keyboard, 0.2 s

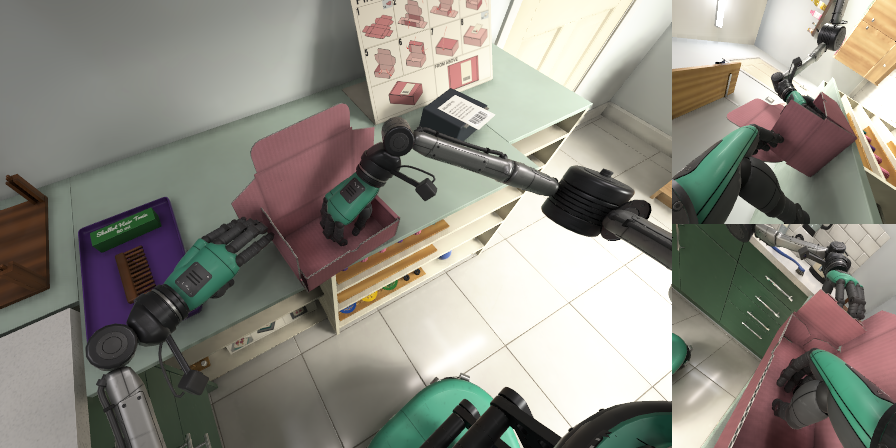R 13 547 338, 0 100 0, -84 0 -55, 17, tips 15 32 124, 21 64 125, 4 63 125, -12 63 122, -27 65 110. L -169 485 253, 19 75 63, -64 58 -50, 96, tips 15 12 123, 21 -105 125, 4 -106 125, -12 -106 122, -28 -102 104. Base. Camera 1464, -2 83 56, 100 3 0

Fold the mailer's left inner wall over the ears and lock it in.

R> x3 thumb -2 6 -1 index 0 -2 0 middle 0 -1 0 L> little -1 -1 -1
